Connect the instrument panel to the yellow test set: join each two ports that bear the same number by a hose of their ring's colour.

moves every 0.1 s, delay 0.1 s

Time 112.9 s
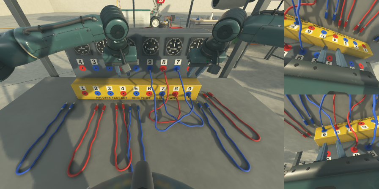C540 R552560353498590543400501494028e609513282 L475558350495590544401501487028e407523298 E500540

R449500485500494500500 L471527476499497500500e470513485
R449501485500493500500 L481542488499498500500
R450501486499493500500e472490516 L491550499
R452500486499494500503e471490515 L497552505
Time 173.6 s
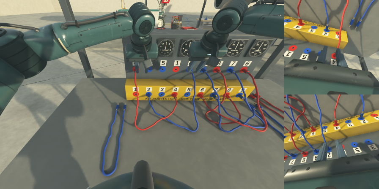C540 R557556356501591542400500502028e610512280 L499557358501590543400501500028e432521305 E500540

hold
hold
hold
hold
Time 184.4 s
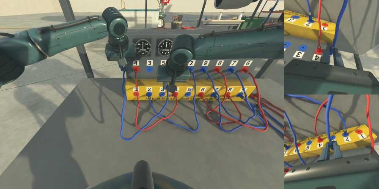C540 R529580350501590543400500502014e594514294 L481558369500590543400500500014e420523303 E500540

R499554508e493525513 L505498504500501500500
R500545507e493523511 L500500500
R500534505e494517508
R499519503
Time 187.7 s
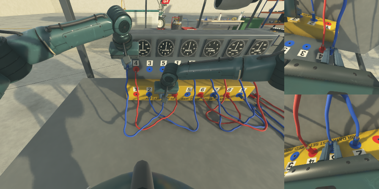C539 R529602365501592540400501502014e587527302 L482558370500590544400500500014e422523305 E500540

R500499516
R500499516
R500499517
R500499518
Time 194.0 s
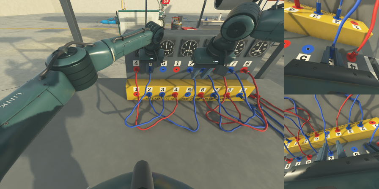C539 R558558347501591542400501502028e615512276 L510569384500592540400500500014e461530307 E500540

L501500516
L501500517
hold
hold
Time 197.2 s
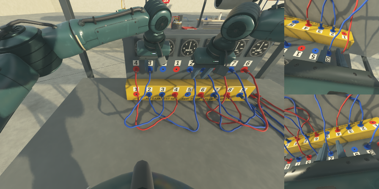C540 R558558346501591542400501502028e615512275 L509554358501590543400501501028e441520306 E500540

B500498500
B500496500
B500494500
B500491500
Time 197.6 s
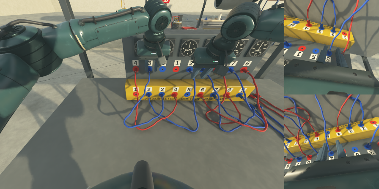C540 R558558346501591542400501502028e615512275 L509554358501590543400501501028e441520306 E500540

B500488500
B500485500
B500483500
B500480500
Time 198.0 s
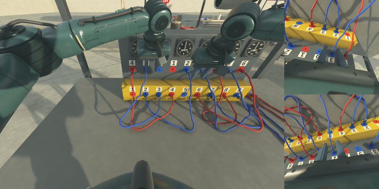C540 R558558346501591542400501502028e615512275 L509554358501590543400501501028e441520306 E500540

B500478500
B500476500
B499474500
B499472500
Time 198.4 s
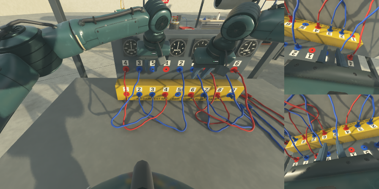C540 R558558346501591542400501502028e615512275 L509554358501590543400501501028e441520306 E500540

B500469500
B500467500
B500466500
B500465500
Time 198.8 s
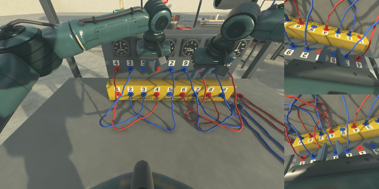C540 R558558346501591542400501502028e615512275 L509554358501590543400501501028e441520306 E500540

B500463500
B500462500
B499461500
B499460500
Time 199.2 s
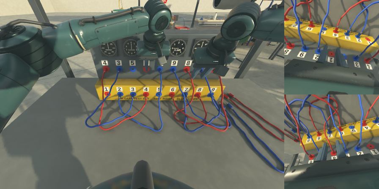C540 R558558346501591542400501502028e613512275 L509554358501590543400501501028e439520306 E500540

B500459500
B500459500
B500458500
B500458500
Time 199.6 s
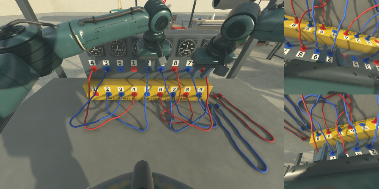C540 R558558346501591542400501502028e615512275 L509554358501590543400501501028e441520306 E500540

B500458500
B499459500
B499459500
B500459500
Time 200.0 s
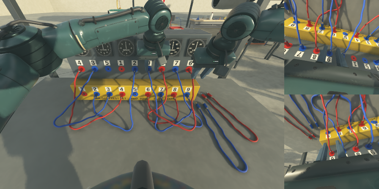C540 R558558346501591542400501502028e615512275 L509554358501590543400501501028e441520306 E500540

B500460500
B500461500
B500462500
B500464500
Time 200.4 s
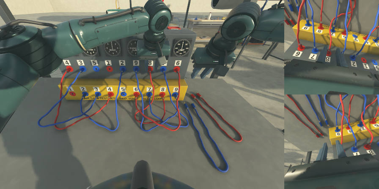C540 R558558346501591542400501502028e615512275 L509554358501590543400501501028e441520306 E500540

B499466500
B499467500
B500468500
B500469500
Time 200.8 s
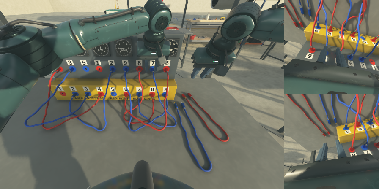C540 R558558346501591542400501502028e615512275 L509554358501590543400501501028e441520306 E500540

B500472499
B500474499
B500476500
B500478501
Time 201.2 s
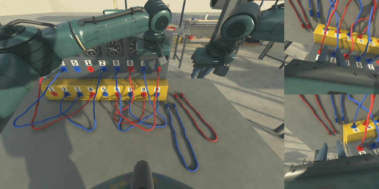C540 R558558346501591542400501502028e615512275 L509554358501590543400501501028e441520306 E500540

B500481500
B500484500
B500486500
B500489500
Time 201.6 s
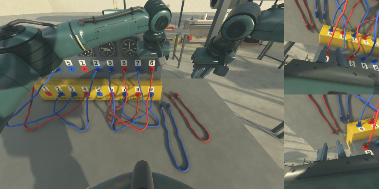C540 R558558346501591542400501502028e615512275 L509554358501590543400501501028e441520306 E500540

B500492500
B500494500
hold
hold
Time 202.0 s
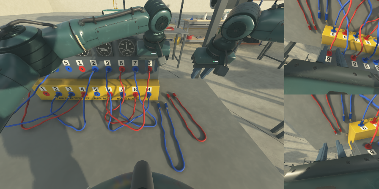C540 R558558346501591542400501502028e615512275 L509554358501590543400501501028e441520306 E500540

hold
hold
hold
hold
R491514501 L484503493
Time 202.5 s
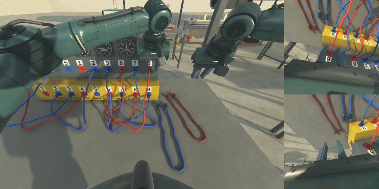C540 R558558346501591542400501502028e615512275 L509554358501590543400501501028e441520306 E500540

R482528501500499500500 L468506485
R474540501 L455509480
R471543502500499500500 L453510479500501500503
R470547502e481509524 L458509480e455505489
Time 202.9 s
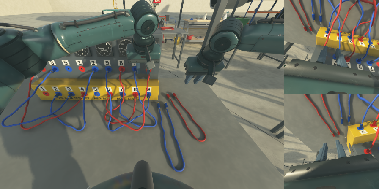C540 R550570347501591542400501501028e610515282 L496557352501590544400501501028e423522304 E500540

R471546503500498500500e479510524 L467507485e466502489
R473548503e479514524 L481504491
R477547504500499501503e480517522
R484541505
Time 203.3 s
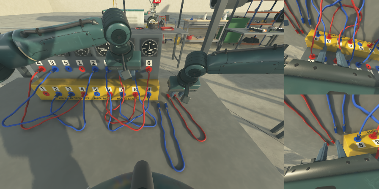C540 R538590348500591542400501499028e601521292 L485559347502590544400501502031e413523301 E500540

R492532505
R497517503
R499506501
hold
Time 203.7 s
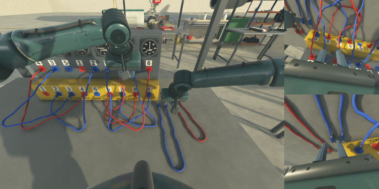C540 R535601350500591542400500498031e599525295 L485560347502590543400501502031e414523301 E500540

hold
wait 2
R500508504
R500516507
R499520509500499499500
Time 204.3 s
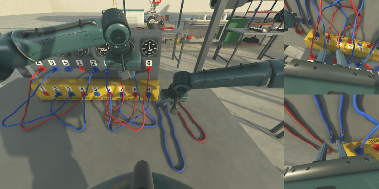C540 R535604351499591542400500498031e598527296 L485559347502590543400501502031e414523301 E500540

R499518508
R499516508
R500514507e496504503
R500509504
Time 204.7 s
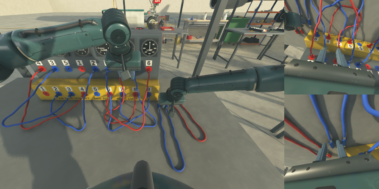C540 R535611354500591542400501497031e595531298 L485559347502590543400501502031e414523301 E500540

hold
hold
R500501500501500500469
L500500500
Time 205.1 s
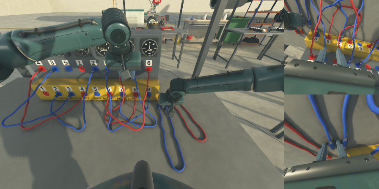C540 R534612355500590543400501497027e595530299 L485559347502590543400501502031e414523301 E500540

R501501500500500500500
hold
hold
hold
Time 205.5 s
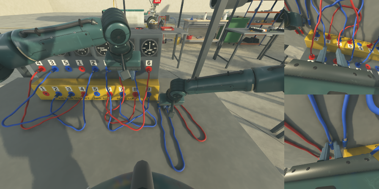C540 R535612355499590543400501497014e595530298 L485559347502590543400501502031e414523301 E500540

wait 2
R508487497500501500500 L516500499499497500500
R517475494 L533500497499494500500
R531473493500502500500 L549500496500493501500
R544483493500504500500 L553500495501492501500
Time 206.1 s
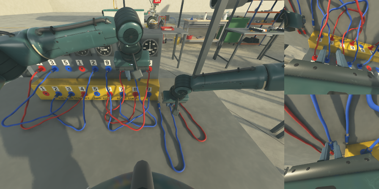C540 R539605353500590543400501498014e599528296 L493559346499591542400501496031e420522303 E500540

R551491493500505500500e535496470 L555502496500491500500e558493506
R554496493500505500500e534499468 L554505496500491500500
R553499493500505500500e530501468 L547517498500493500500
R551499494500506500500 L538532502501494499500
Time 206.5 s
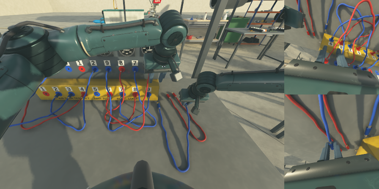C540 R563602350503590543400501506014e616527280 L518562345492591542401500483031e449521306 E500540

R542499495499505500500 L523545506
R532499496499503500500 L509551508500499500500
R518500498 L501554508
R507500499 L500554508e502527503
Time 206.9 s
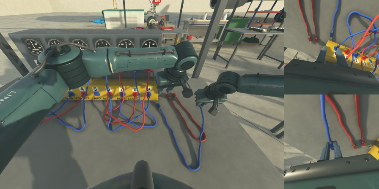C540 R578602348505591542401500511014e623529271 L524583347491591542402500480031e456532307 E500540

L500545507e500521501
L500533505e501516501
L500518503
hold
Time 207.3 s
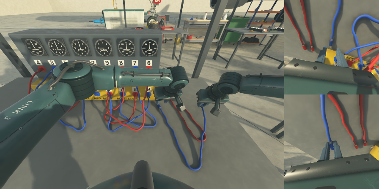C540 R578603348505591542401501511014e623529272 L524599350491590542402500480031e457541308 E500540

L500502500
hold
Re500506499 L500501500
L500509504500497499500
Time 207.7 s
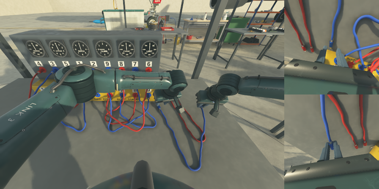C540 R578602348505591542401501511014e623529272 L524599350491590542402500480031e457540308 E500540

L500518509500495499500
L500521511501495499500
L499522509501497500500
L499520508500498500500
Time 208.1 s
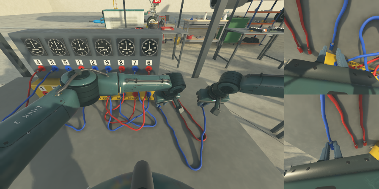C540 R578601348505591542401501511014e623529271 L524606354490590542404501474031e460545307 E500540

L498517507
L499510504
hold
L500500501500500500469
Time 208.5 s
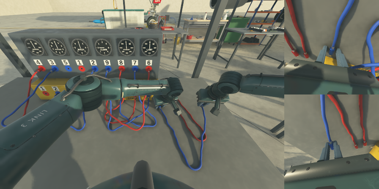C540 R578601348505591542401501511014e623529271 L524610356489590541404501473031e461548307 E500540

hold
hold
hold
hold
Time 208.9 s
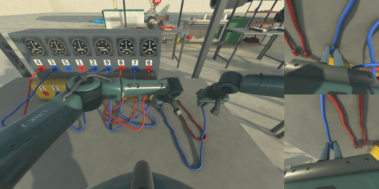C540 R578601348505591542401501511014e623529271 L523610356489590541404501473014e461548307 E500540

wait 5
L499501500
hold
hold
hold
L500485500500502500500
R500497500 L500469499500503500500e492481502
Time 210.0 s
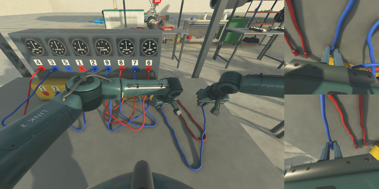C540 R578601348505591542401501511014e623529271 L523609356490590541403501474014e460547307 E500540

R499483500 L499455500500504500500e492473503
R497467500500499500500 L497450500500504500500e490471501
R491455500500498500500 L491448500500505500500
R483451500500497500500e494481501 L484450499500505500500
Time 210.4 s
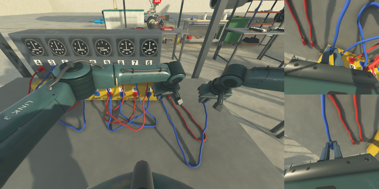C540 R576589348505591542400500510014e623525270 L522588355493590542402501480014e455535308 E500540

R471453501500497499500e488475510 L474455500500505500500
R461461501500498499500e481476518 L464462499500504500500
R453473501500498500500e476480523 L456472499500504500500
R449480502e471481526 L452479499500503501500
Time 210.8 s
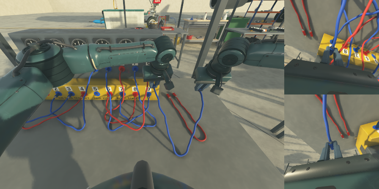C540 R561573348504590542400501506014e616516276 L508572355496590543401502486014e440527308 E500540

R445485501500499500500e466481528 L449484499499503501500
R445487501500499500500e463483527 L448487499499502500500
R445488502500499500500e461485525 L447488499500502500500
R445488502e459487523 L448488499500502500500
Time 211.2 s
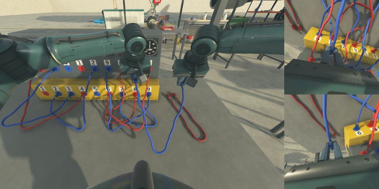C540 R538567349503591542400501505014e601509287 L486566354497590543400502490014e419525303 E500540

R445488501500499500500e457488521 L449488499499503501500
R444488501500498500500e455489519 L448488499499503501500
R444488501e453491516 L448488499500503500500
R444488502e452493513 L447488499500502500500
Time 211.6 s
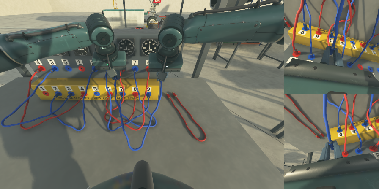C540 R515562350503591542400501504014e582504295 L465561353499590543400501495014e401525295 E500540

R444488502500499500500e451495510 L447488499500502500500
R446488502500498500500e451496507 L449488499500502500500
R446488501e450499505 L449488499500503500500
R447488502e450501502 L451488499
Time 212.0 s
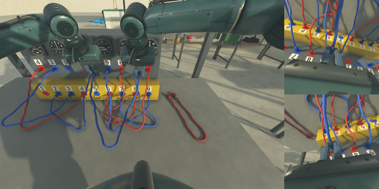C540 R491557350502591542400501502014e560503299 L443556353501590543400501498014e387526283 E500540

R455491501501499500500e457502499 L459491499500502500500
R466493501e467502498 L469493499
R482495501e482501498 L483496499499501501500
R494498501
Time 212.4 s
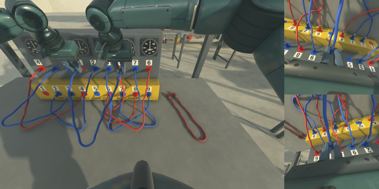C540 R477554351502591542400501501014e546504298 L429553352502590543400501500014e381527276 E500540

hold
hold
hold
hold
B500503500
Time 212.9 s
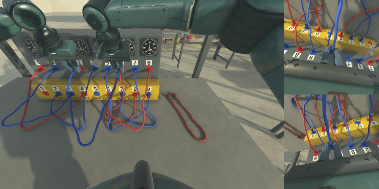C540 R477554351501590543400501501014e545504298 L429553352501590543400501500014e381527276 E500540

B500508500
L499500500 B500515500
B500521500
B500526500
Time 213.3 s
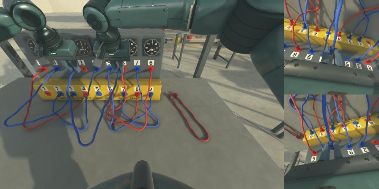C540 R477554351501590543400501501014e545504298 L429553352501590543400501500014e381527276 E500540

B500530500
B500533500
B500536500
B500537500
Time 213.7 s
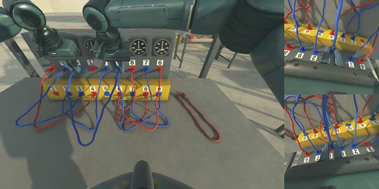C540 R477554351501590543400501501014e545504298 L429553352501590543400501500014e381527276 E500540

B500537500
B500534500
B500531500
B500529500
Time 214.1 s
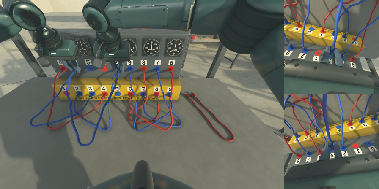C540 R477554351502590543400501501014e545504298 L429553352501590543400501500014e381527276 E500540

B500524501
B500519501
B500512500
B500506499
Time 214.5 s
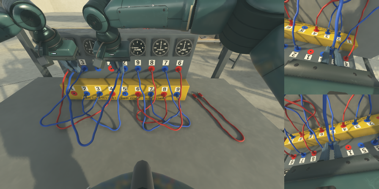C540 R477554351502590543400501501014e546504298 L429553352501590543400501500014e381527276 E500540

hold
hold
hold
hold
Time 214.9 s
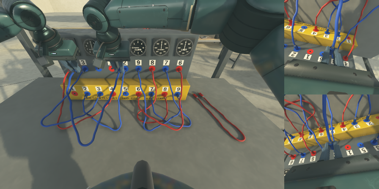C540 R477554351501590543400501501014e545504298 L429553352501590543400501500014e381527276 E500540

R508508493 L500503511
R516518487 L500505523
R517532491 L501508532
R510544499 L501508535
